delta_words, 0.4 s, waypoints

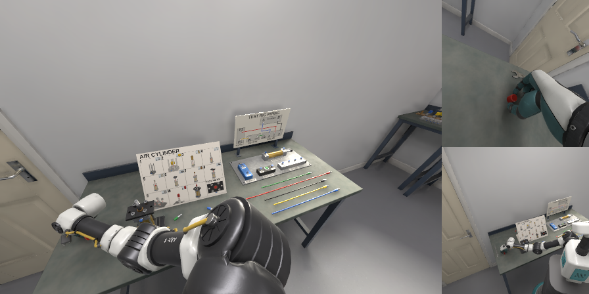R -580 683 302, 1 100 -1, -100 1 0, 13, tips 15 27 124, 15 67 125, 6 43 74, -10 40 66, -21 39 60. Base. Head -74 35. Camera 1564, 0 57 82, 100 0 0

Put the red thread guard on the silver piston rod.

R right 0 close 7t500504500i501494500m500500500l500500500 B500500500 E500500
